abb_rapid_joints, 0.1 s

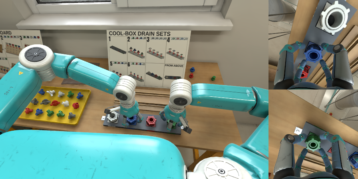R joints 62 69 -63 138 -100 88 -166, 321 -242 42, 1 0 -100, 39 92 0, 51, tips 0 -32 123, 32 0 123, 0 32 123, -32 0 123. L joints 103 15 -91 98 -85 70 168, 334 -59 41, 0 -1 -100, 41 91 -1, 60, tips 0 36 123, 37 0 123, 0 -37 123, -36 0 123. Torso joints 337. Base. Camera 33 -142 630, 62 11 -78, 8 -99 -8
T_ROB_R: MoveAbsJ [62.3,68.6,-62.8,137.9,-100.1,87.9,-165.6], vmax, fine, tool0;
T_ROB_R: g_MoveTo 50.9;
T_ROB_R: Set_thumb [0.0,-32.2,123.1];
T_ROB_R: Set_index [32.2,0.0,123.2];
T_ROB_R: Set_middle [0.0,32.1,123.3];
T_ROB_R: Set_ring [-32.3,0.0,122.8];
T_ROB_L: MoveAbsJ [102.6,15.1,-90.5,98.3,-85.1,70.5,168.1], vmax, fine, tool0;
T_ROB_L: g_MoveTo 59.8;
T_ROB_L: Set_thumb [0.0,36.5,123.2];
T_ROB_L: Set_index [36.5,0.0,122.8];
T_ROB_L: Set_middle [0.0,-36.8,123.1];
T_ROB_L: Set_ring [-36.2,0.0,122.8];
Set_torso [336.7];
Set_base [0.0,0.0,0.0];

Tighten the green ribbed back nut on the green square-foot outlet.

T_ROB_R: MoveAbsJ [62.5,68.4,-62.8,138.2,-100.2,88.5,-164.3], vmax, fine, tool0;
T_ROB_R: g_MoveTo 40.3;
T_ROB_R: Set_thumb [0.0,-24.2,123.1];
T_ROB_R: Set_index [24.2,0.0,123.2];
T_ROB_R: Set_middle [0.0,24.1,123.4];
T_ROB_R: Set_ring [-24.8,0.0,122.8];
T_ROB_L: MoveAbsJ [102.6,15.1,-90.5,98.3,-85.1,70.5,168.0], vmax, fine, tool0;
T_ROB_L: g_MoveTo 49.8;
T_ROB_L: Set_thumb [0.0,28.5,123.2];
T_ROB_L: Set_index [28.5,0.0,122.8];
T_ROB_L: Set_middle [0.0,-28.8,123.1];
T_ROB_L: Set_ring [-28.7,0.0,122.8];
Set_base [0.0,-0.1,0.0];
